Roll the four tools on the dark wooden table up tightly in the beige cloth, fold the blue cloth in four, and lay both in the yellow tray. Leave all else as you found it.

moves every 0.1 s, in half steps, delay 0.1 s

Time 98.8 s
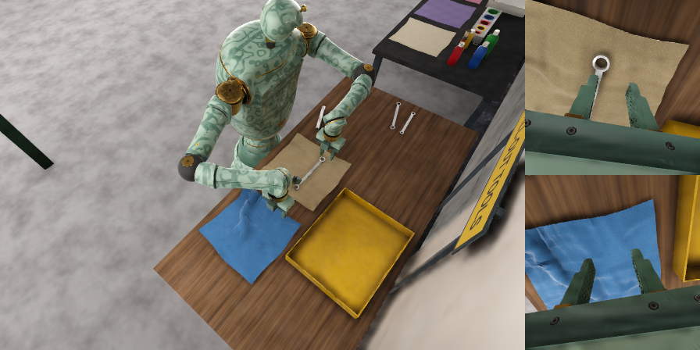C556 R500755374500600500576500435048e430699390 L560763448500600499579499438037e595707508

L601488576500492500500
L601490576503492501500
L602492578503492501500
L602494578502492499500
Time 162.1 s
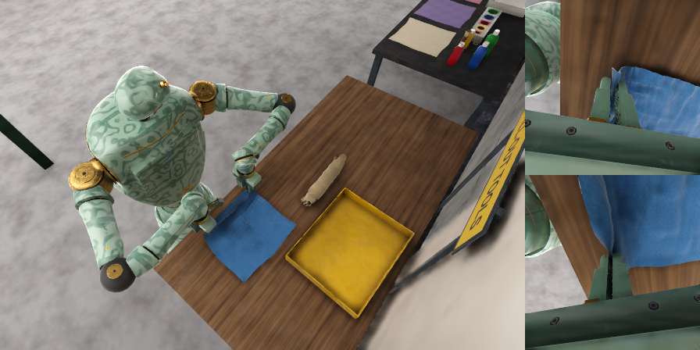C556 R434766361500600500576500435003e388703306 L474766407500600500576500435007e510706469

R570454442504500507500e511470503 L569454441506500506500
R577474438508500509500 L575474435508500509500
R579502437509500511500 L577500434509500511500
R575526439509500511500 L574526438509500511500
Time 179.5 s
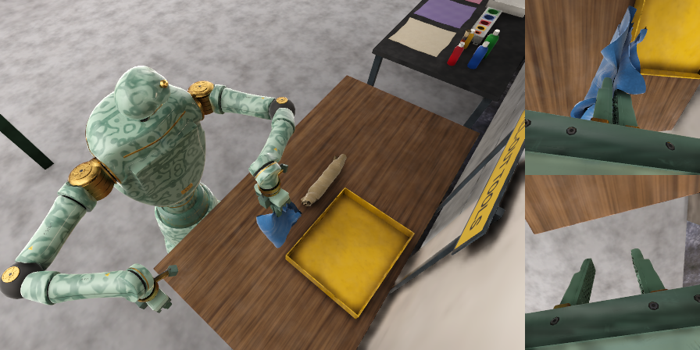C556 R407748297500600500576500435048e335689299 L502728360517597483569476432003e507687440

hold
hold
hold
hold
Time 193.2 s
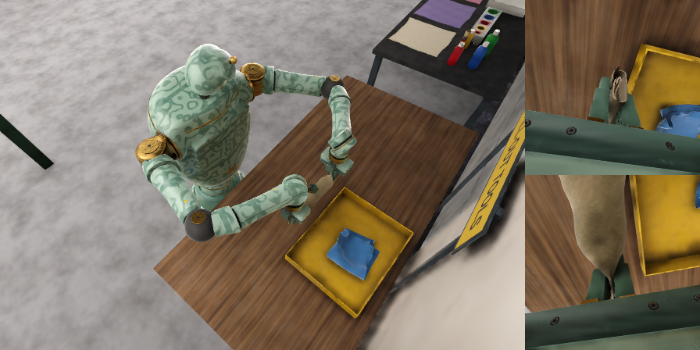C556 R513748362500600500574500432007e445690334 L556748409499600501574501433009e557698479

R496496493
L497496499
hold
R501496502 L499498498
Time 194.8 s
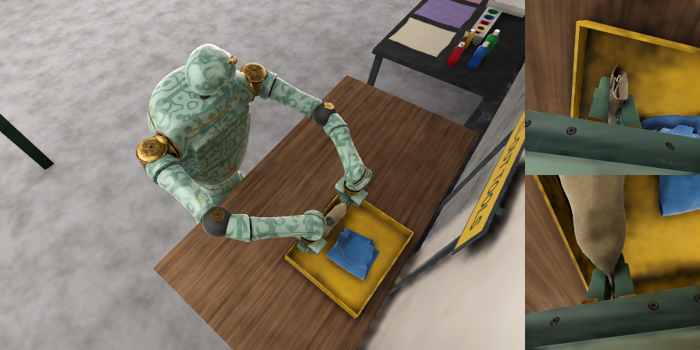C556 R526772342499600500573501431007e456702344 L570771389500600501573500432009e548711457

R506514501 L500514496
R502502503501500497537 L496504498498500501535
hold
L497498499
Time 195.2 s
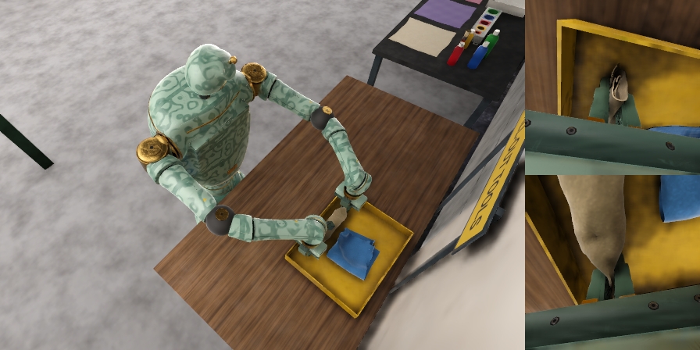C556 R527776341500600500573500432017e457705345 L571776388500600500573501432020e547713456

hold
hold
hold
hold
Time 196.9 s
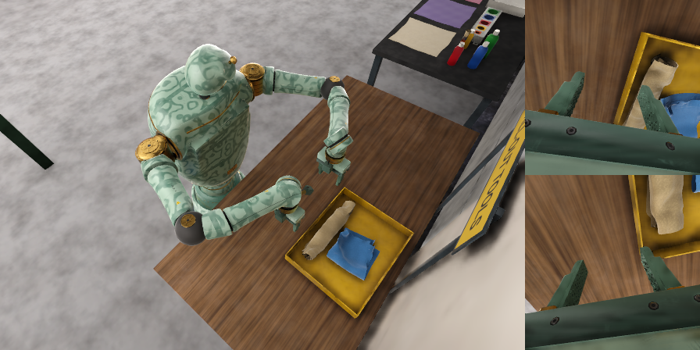C556 R506743360501600500573499431070e440687331 L551743408501600499573499432070e557696480

R414490537499500503500 L456488581
R438494525 L469494557
R466498514 L484498531
hold
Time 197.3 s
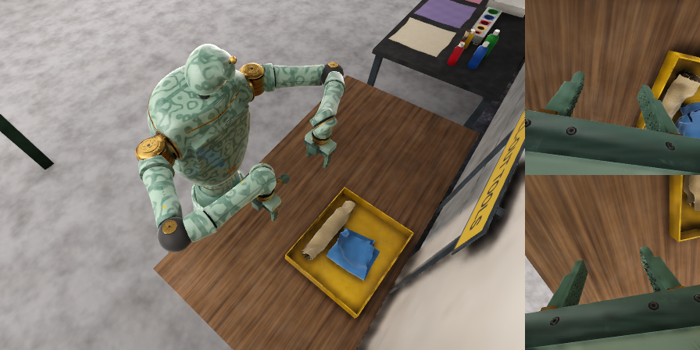C556 R489741368501600499573499431070e430686326 L541740424501600499573499432070e558693494

R498500501
hold
L499500498500500500460
L507504484500500500460
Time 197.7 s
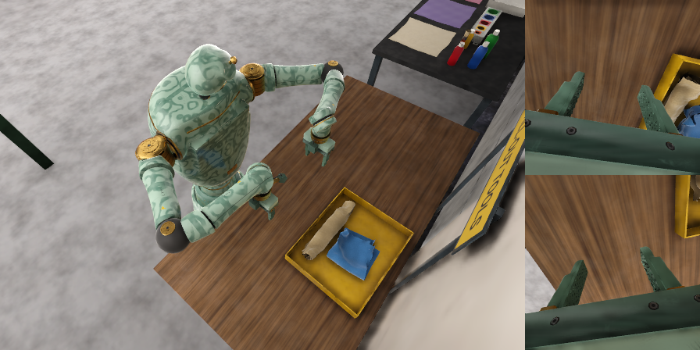C556 R488741369500600500573500431070e430686326 L541740425500600500573500432070e558693495

L516510464500500500460
L524518440500498500470
L529522421
L532524412500498500500
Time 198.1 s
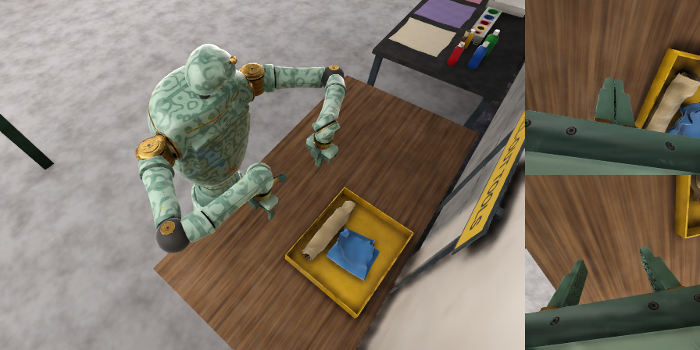C556 R488741369500600500573500431070e430686326 L544743418500600500574500432000e558694489

L535522412
L535522412497498499500
L534522411497496499500
L536522410
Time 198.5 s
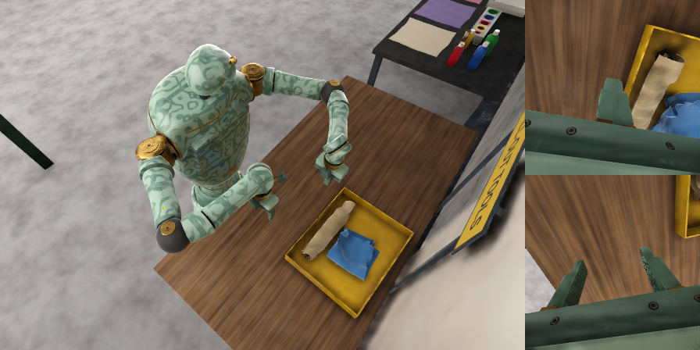C556 R488741369500600500573500431070e430686326 L551748399499600501574501433000e556698471

L536520410
L536518410495498496500
L536518410493498493500
L532518412489498486500
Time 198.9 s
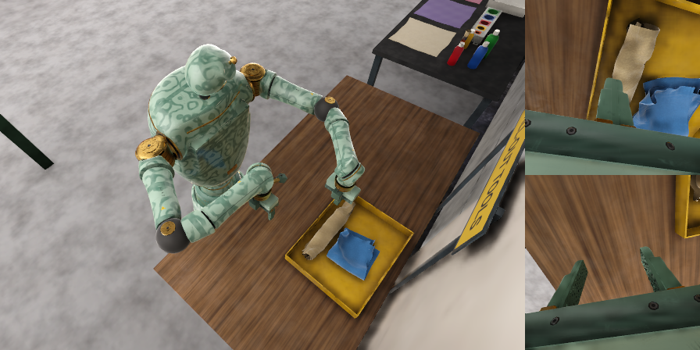C556 R488741368500600500573500431070e430686326 L559752380499600500575501434000e548701452

L531518417482498478500
L531518424476500473500
L530520430474500469500
L526526439472500470500
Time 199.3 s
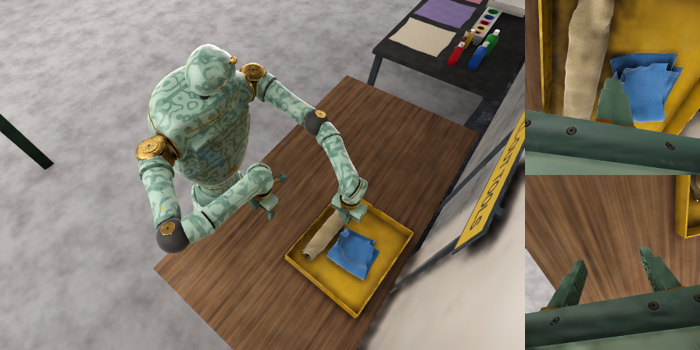C556 R488741368500600500573500431070e430686326 L565756365510599492575487436000e537702438

L521532447472500470500
L516544462476500473500
L509554476482500478500
L501552502493500493500
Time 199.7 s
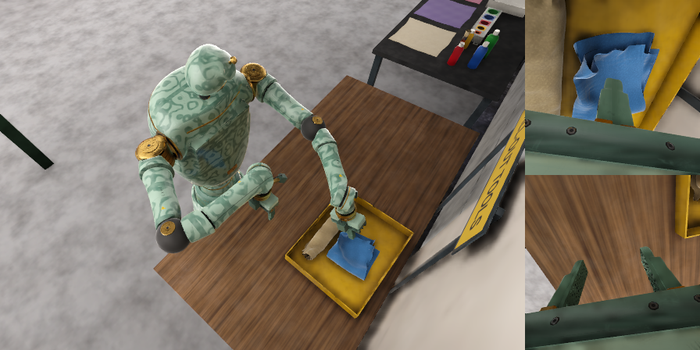C556 R488741369500600500573500431070e430686326 L570764352532591473569458441000e535708437

L494542528504500507500
L489524547514500519500
L484506557520500525500
L484486554522500524500
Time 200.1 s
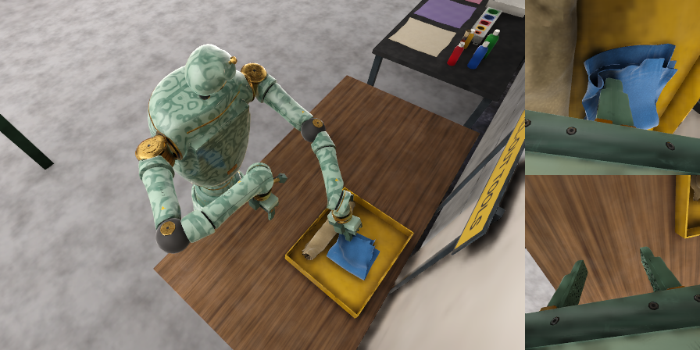C556 R488741369500600500573500431070e430686326 L569773356529592474570461440000e537713440

L486466549521500522500
L487436539517500520500e515460509
L480412532512502516540e521448511
L464406537510502513540
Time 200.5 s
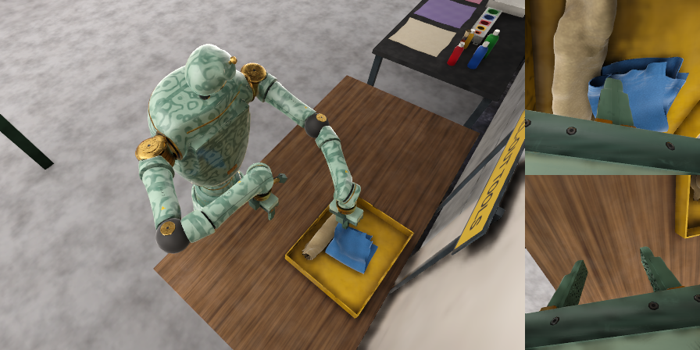C556 R488741368500600500573500431070e430686326 L566766366514598488575482436000e540708443

L447414547512500511540
L434428557512500511530
L428442559512500511500
L437456551509500511500
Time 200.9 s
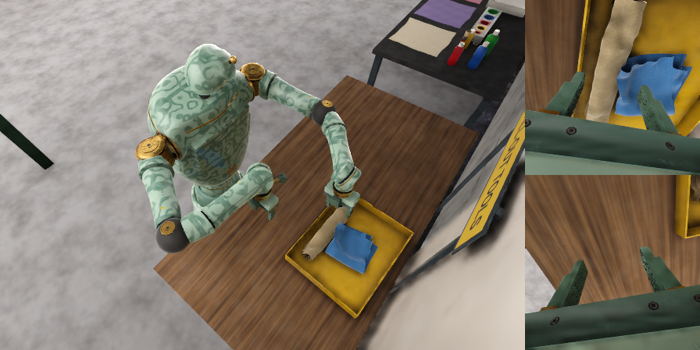C556 R488741369500600500573500431070e430686326 L556749375505600495576493435070e547699450

L454468536507500507500
L474484519
hold
hold
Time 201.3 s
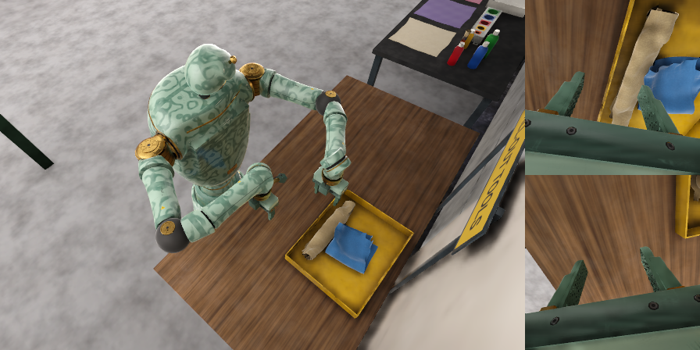C556 R488741369500600500573500431070e430686326 L546743383501600499576499435070e550695455

hold
hold
hold
L497496499
hold
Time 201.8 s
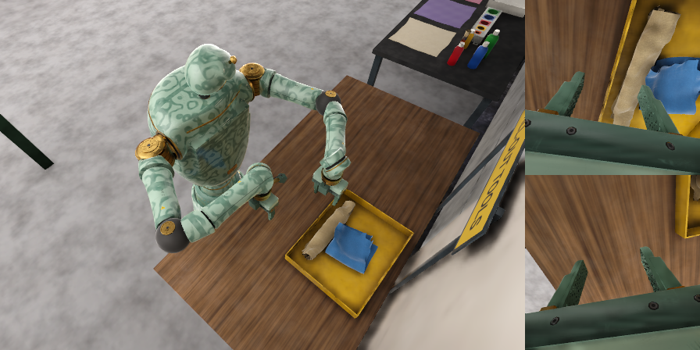C556 R488741369500600500573500431070e430686326 L546743383500600500576500435070e550695455

L500498500
hold
hold
L505500497499508498460
L512502493498516497500
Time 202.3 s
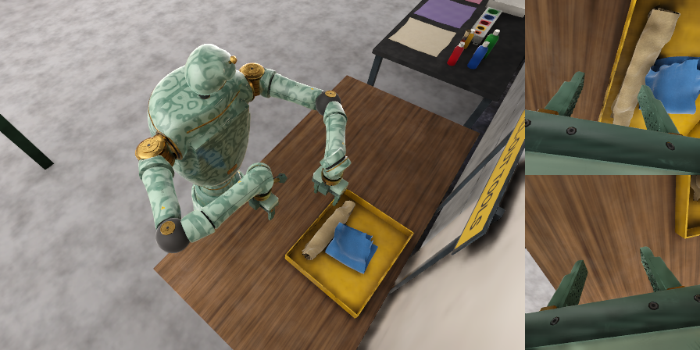C556 R488741369500600500573500431070e430686326 L546742383500600500576500435070e550694455

L520504490499524494500
L525504487499530491500
L528504485496534490500
L530504484496536490500
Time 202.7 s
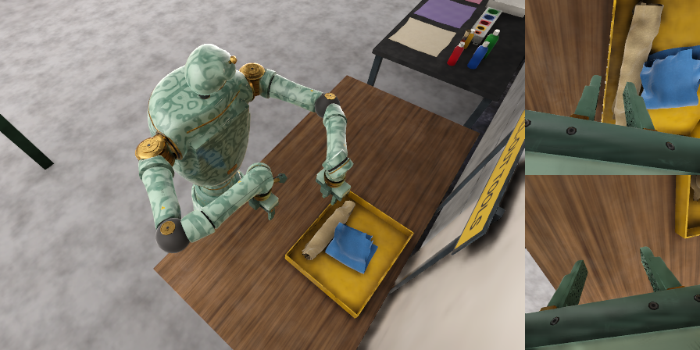C556 R488741369500600500573500431070e430686326 L550743381504600499564497423030e549696453

L530506484496536490500
L530506484496536490500
L530506484496534490500
L530506484498534489500
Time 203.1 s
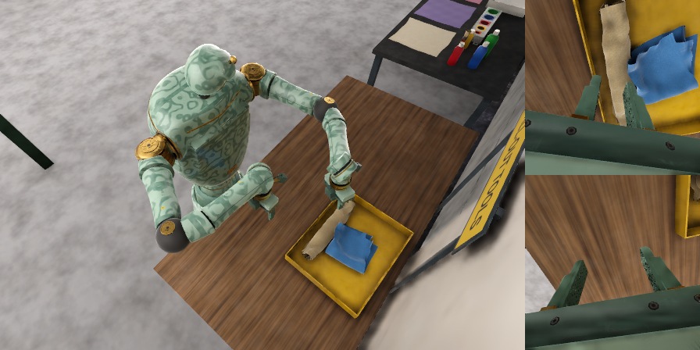C556 R488741369500600500573500431070e430685326 L557744377510599495541491409030e548700452

L529506482497536488500
L527508483495536489500
L528508485496534490500
L530510484496534490500
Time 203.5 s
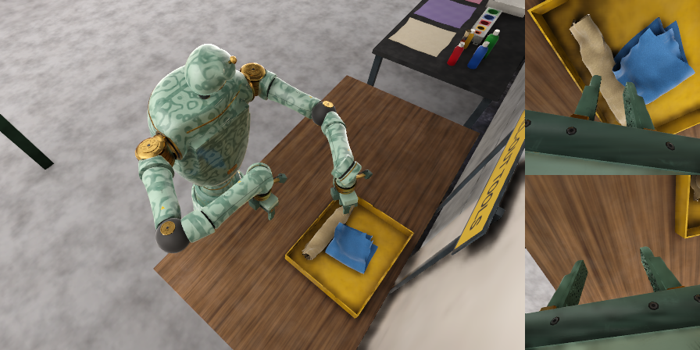C556 R488741368500600500573500431070e430685326 L563746373515598490515488402030e546703450

L529512482498534489500
L529512482499534487500
L530512484499534484500
L530514484499534484500
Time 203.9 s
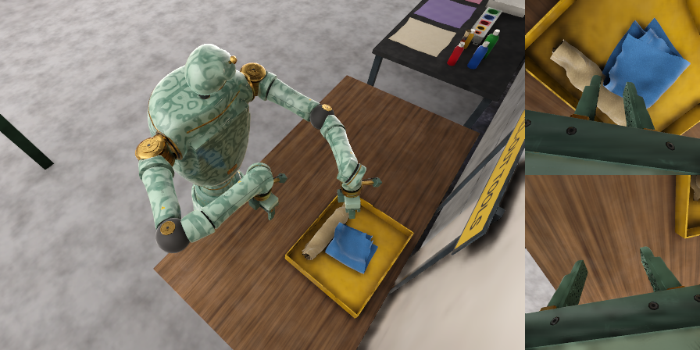C556 R488741368500600500573500431070e430685326 L570749369519597485488487402030e545705448

L529518482499534484500
L527520483501532483500
L528520485501532483500
L525520484501532483500
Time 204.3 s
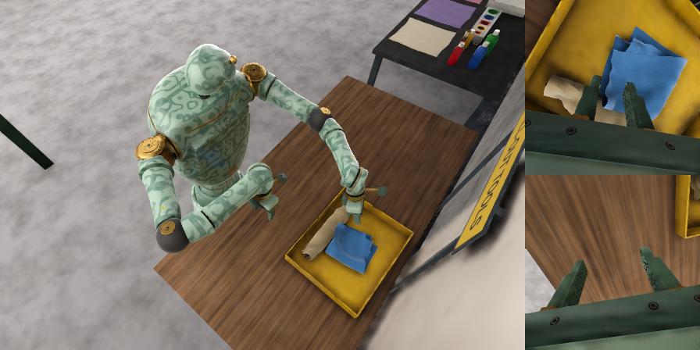C556 R488741369500600500573500431070e430686326 L575752366525595480466490407030e543707447

L524524485501532483500
L522528486499532484500
L524540485497526483500
L524548485495516484500
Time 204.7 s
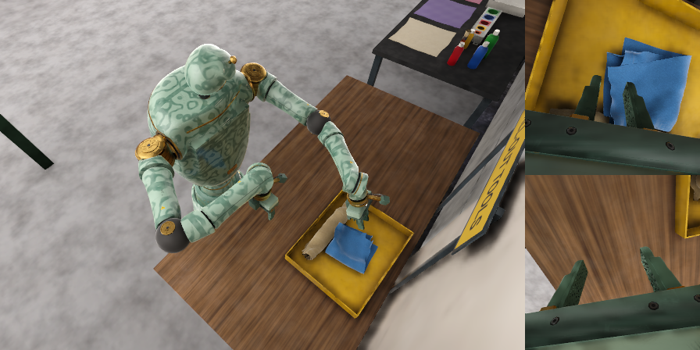C556 R488741368500600500573500431070e430685326 L581758362532591474441498419030e542710446

L520548487494508490500
L514538492493502493500
L507522496
hold
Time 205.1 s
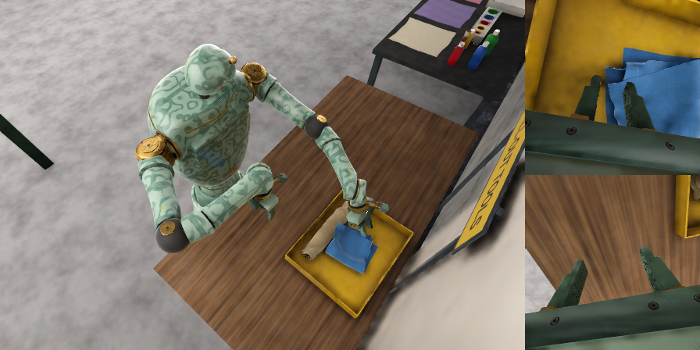C556 R488741368500600500573500431070e430686326 L586768360537587468435500424030e540714445

hold
L498498501
L498500501
L498508501497500502500
L499516503495500503500
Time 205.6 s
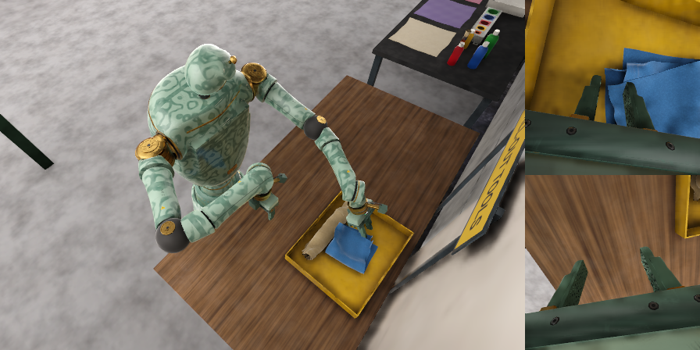C556 R488741369500600500573500431070e430685326 L586769359537587468435500424030e539715445

L499524503495500503500
L498526504495500503500
L497520502
L498512501
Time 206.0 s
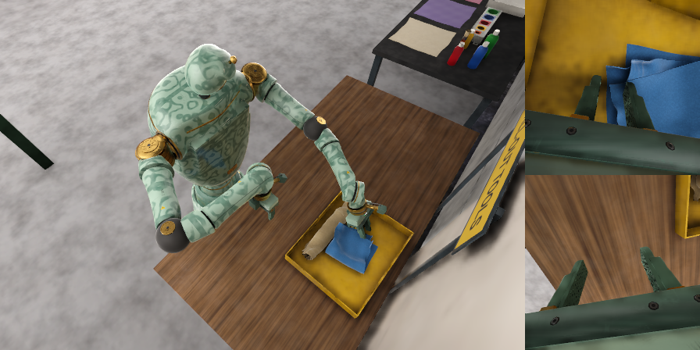C556 R488741369500600500573500431070e430686326 L586774360535587465435496424030e539718446

hold
hold
hold
L498506501501500502470
L497506502
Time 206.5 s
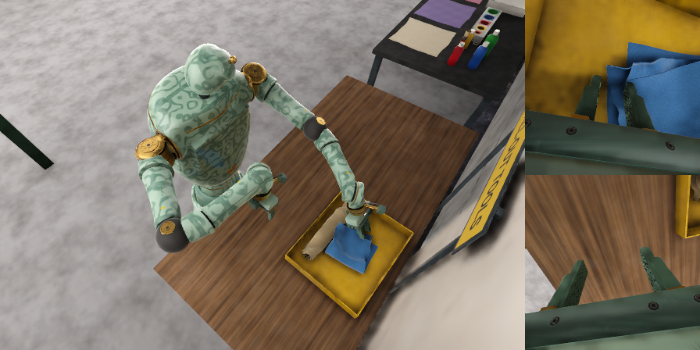C556 R488741369500600500573500431070e430686326 L586775360535586464435495424030e539718446

L499506503
hold
hold
L499506503
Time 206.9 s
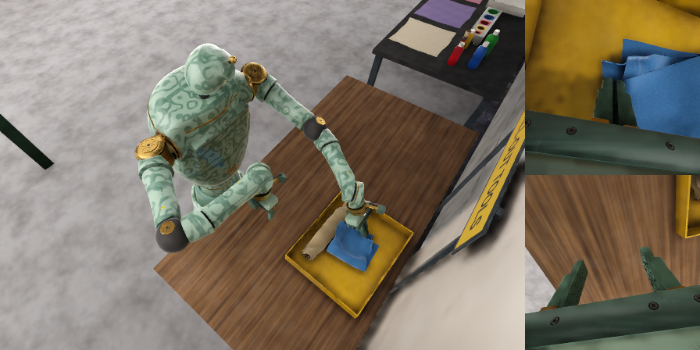C556 R487741369500600500573500431070e430686326 L586774360535586463435494424003e539718446

hold
hold
L501500502502500499500
L503492501501500497500
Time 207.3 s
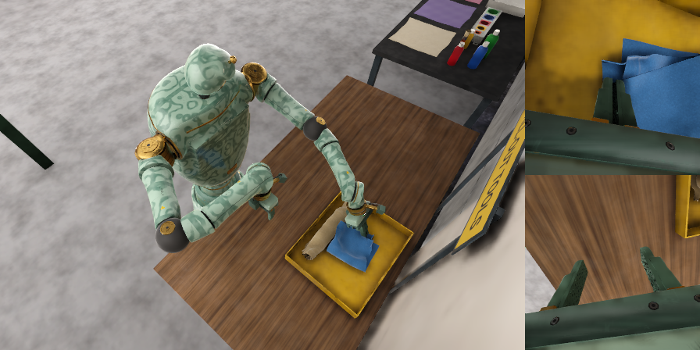C556 R487741369500600500573500431070e430686326 L585774360535586463435494424003e539718446

L508484495496500493500
L513480487492500491500
L517484482489498486500
L519492477486498485500
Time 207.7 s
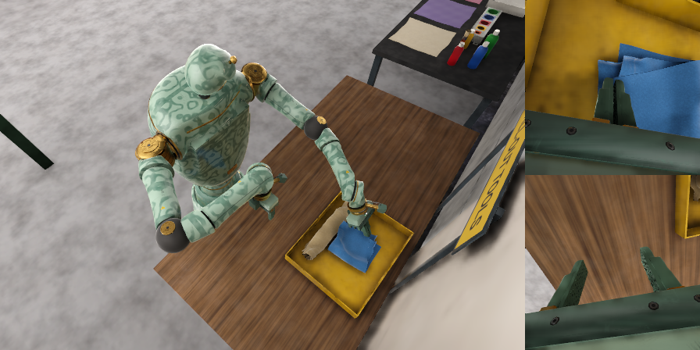C556 R488741369500600500573500431070e430686326 L588771358539583460435495424002e540718447

L515498479487498487500
L512502485491500489500
hold
hold
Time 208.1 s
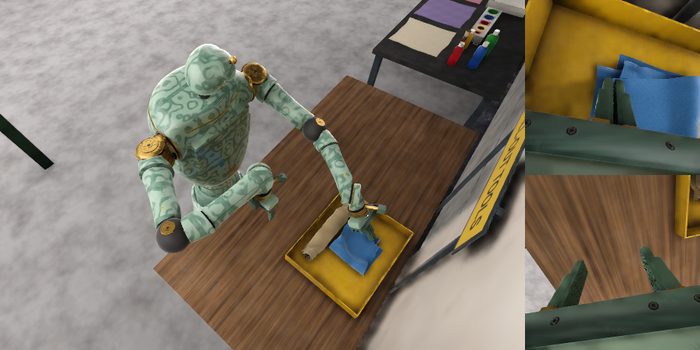C556 R488741369500600500573500431070e430685326 L591771354546576455435495424002e539718446

hold
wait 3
L500500500
L501500502
hold
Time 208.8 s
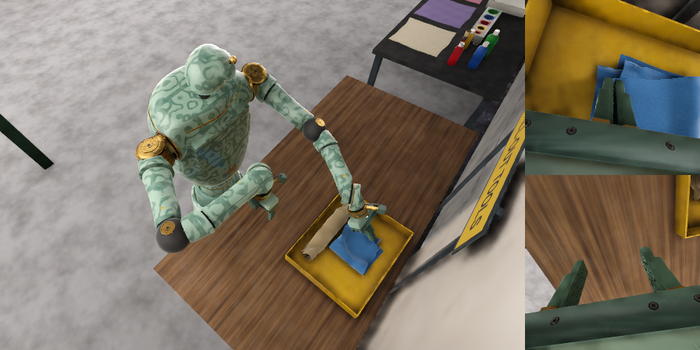C556 R488741369500600500573500431070e430685326 L591771354547576454435495425002e538719445

hold
hold
L501502497497498495500
L503504493493498493500
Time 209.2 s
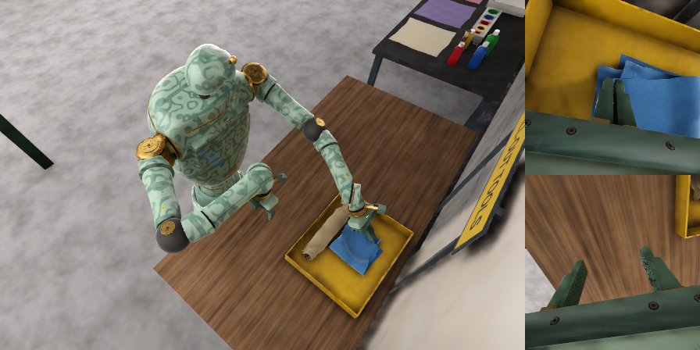C556 R488741369500600500573500431070e430686326 L591771354547576454435495424002e538719446

L505506492493500493500
L504508495494500494520
L503506501
L504500502
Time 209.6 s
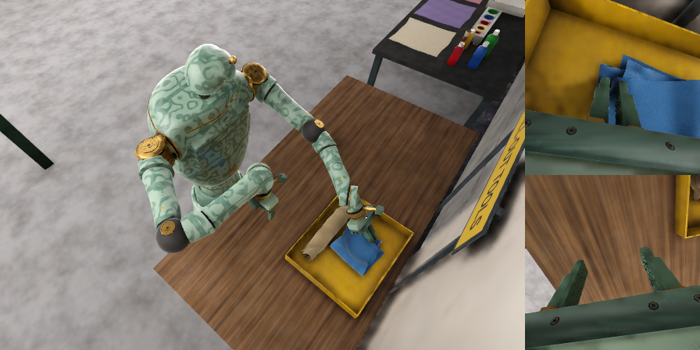C556 R488741369500600500573500431070e430685326 L592773353551571451435495424021e538720446

L505496504
hold
L500498504
L499498503
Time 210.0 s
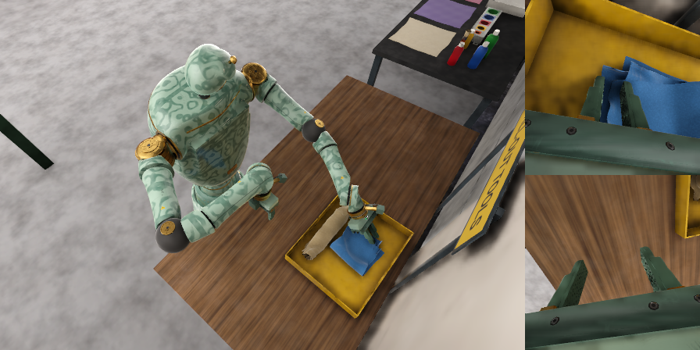C556 R488741369500600500573500431070e430685326 L593773353551571451435494424022e538720446

hold
hold
hold
L495480508507500503500
L491460515513500506500e519472507
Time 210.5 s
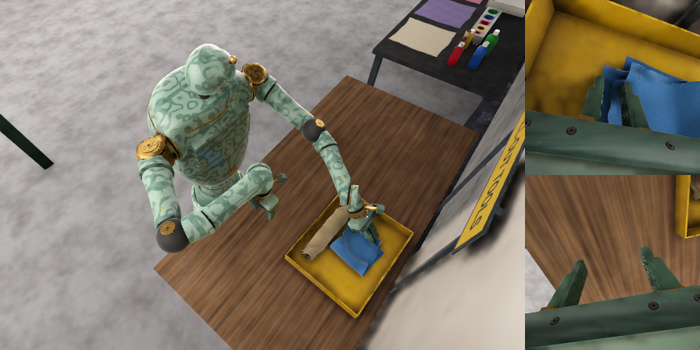C556 R488741368500600500573500431070e430686326 L593773354551571452435495424022e538720446

L484438527519502512500
L474428537524502516500
L458424542523502519500
L446428545520500521500
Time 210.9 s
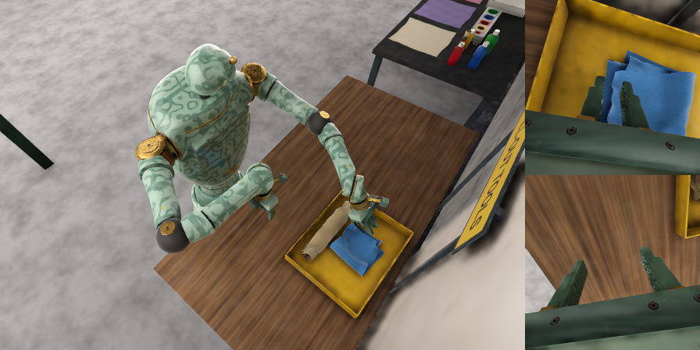C556 R488741369500600500573500431070e430686326 L588760360544582462435500424022e543714449

L437436551517500520500
L432446557517500520540
L426452560517500520540
L426460560519500519540
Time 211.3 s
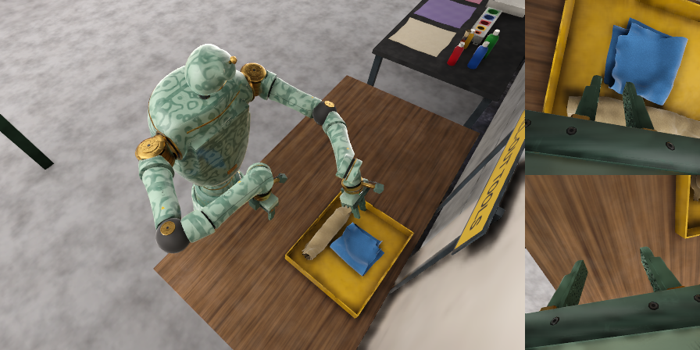C556 R488741369500600500573500431070e430686326 L575747371531591473435499424045e548708456

L426466562518502517510
L425470565516502518500
L439478554514500515500
L458484538512500511500
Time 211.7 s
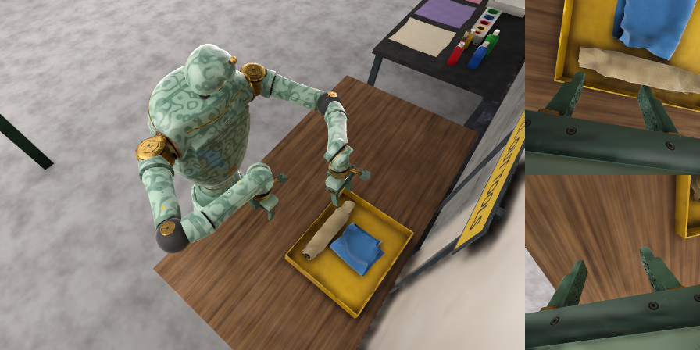C556 R488741369500600500573500431070e430686326 L559740383520596483435500424070e552703463

L475492520
hold
hold
hold
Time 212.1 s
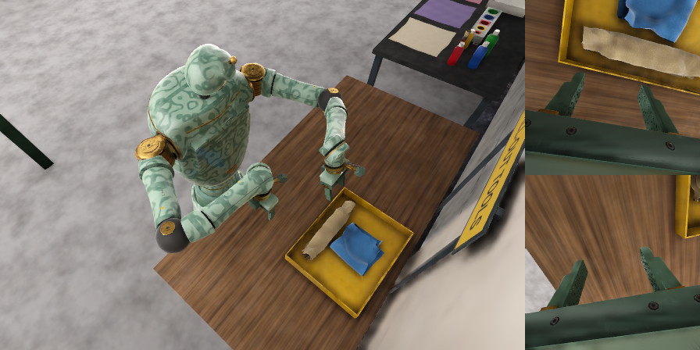C556 R488741369500600500573500431070e430686326 L555739387516598486435500424070e554700465

L509506485500500500460
L520514468497500499460
L535524450496498498460
L544532438498498497466
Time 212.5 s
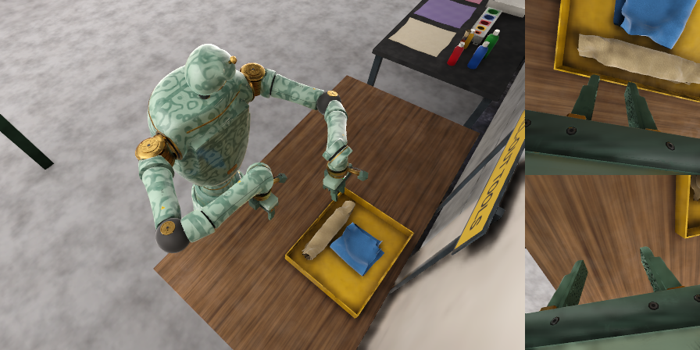C556 R488741369500600500573500431070e430686326 L558741382516598486435500424029e552701462

L547540431497500495500
L546548434494500494500
L545558439494500494500
L539564450493500493500
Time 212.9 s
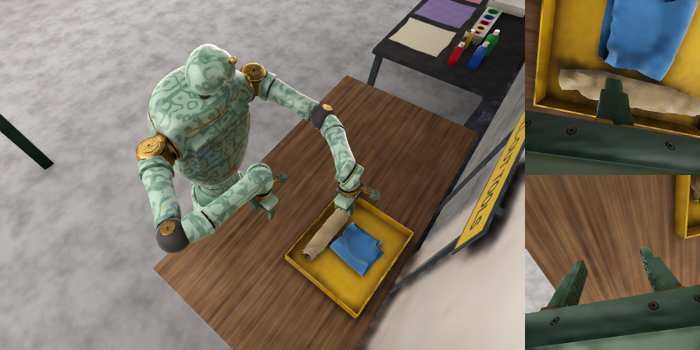C556 R488741368500600500573500431070e430686326 L568751368519597484435500424000e545705449

L532572468493500493500
L524576490493500493500
L513566513e504530518
Re499508498 L505550527e517526534
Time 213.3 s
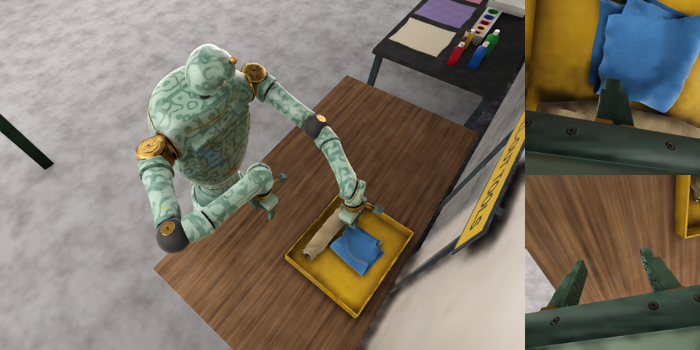C556 R488741368500600500573500431070e430686326 L574766363523595481435500424000e539711442

L502538529
L499532524
L500520514
L499512506
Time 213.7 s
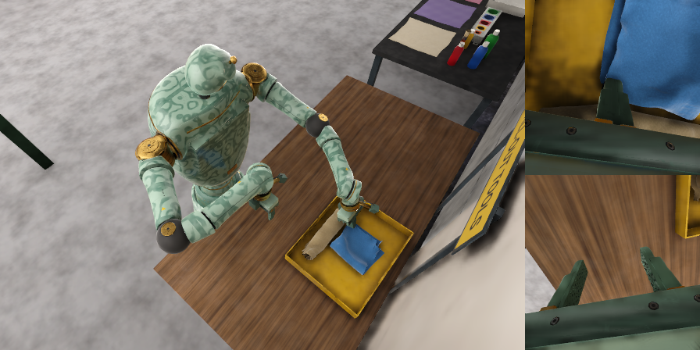C556 R488741369500600500573500431070e430687326 L575774368523595480435500424000e542716448

L498506501
hold
hold
hold
L501482502
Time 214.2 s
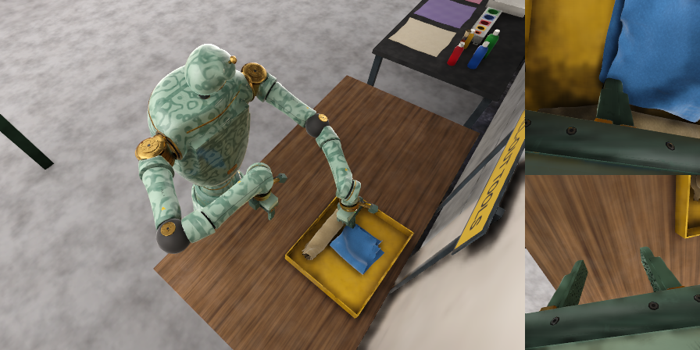C556 R488741369500600500573500431070e430687326 L575775369523595480435500424000e542717449

L500460504
L496432509501500502500
L490416518503500505500
L481410530508500509500
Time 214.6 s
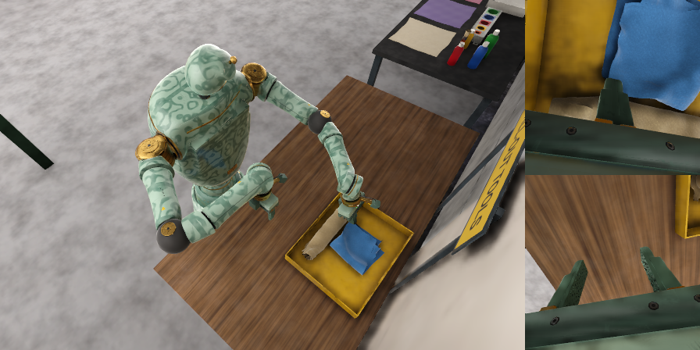C556 R488741369500600500573500431070e430687326 L574765370522595480435500424000e544714451

L471418541511500510500
L462426552512500511500
L455436561510500513540
L448446568509500511540
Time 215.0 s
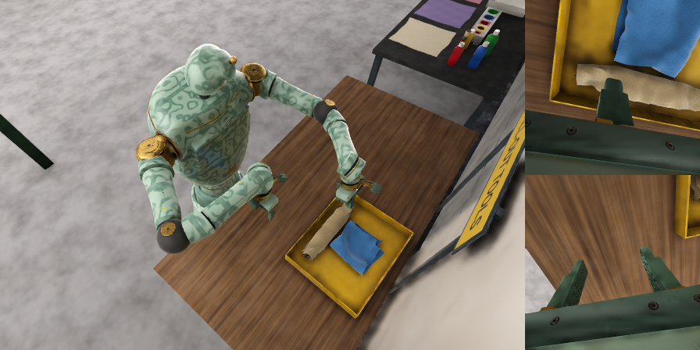C556 R488741368500600500573500431070e430687326 L568748379515598487435500424000e549706456

L443458571511502510540e525462552
L439466573511502510531
L441472572509500511500
L453480560508500509500
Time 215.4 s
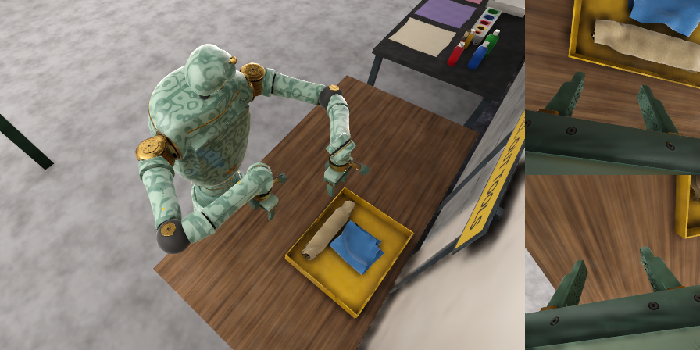C556 R488741368500600500573500431070e430687326 L556740394509599492435500424069e555699468

L465488543506500506500
L481494523
L492498510
hold
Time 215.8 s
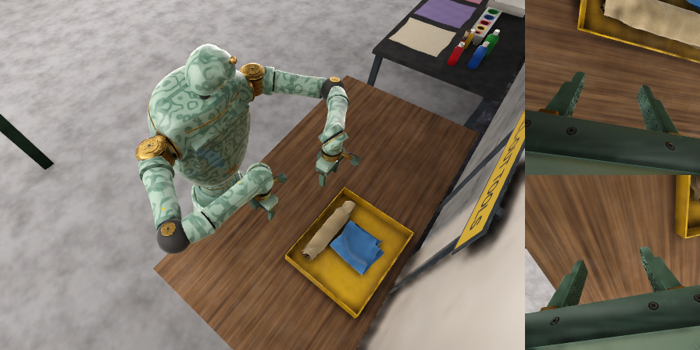C556 R488741369500600500573500431070e430687326 L550738402506600495435500424069e556696475

L498500501501500502500
hold
hold
L500498500
